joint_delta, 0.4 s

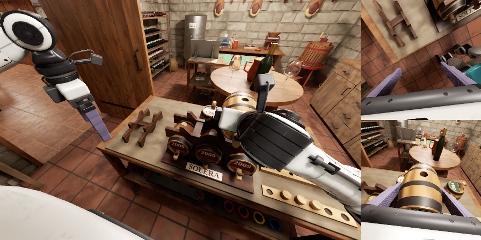R joints 64 17 -63 128 12 -114 69, 513 -52 295, 86 0 -50, 0 -100 -1, 123. L joints 102 86 -77 122 105 -111 18, 320 390 269, 0 0 -100, -34 -94 0, 128. Torso joints 400. Base. Head 20 42. Camera 149 29 556, 70 25 -67, 34 -94 0

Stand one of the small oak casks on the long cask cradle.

R459518460501451536518490 L500501500501500500500501 B500500500
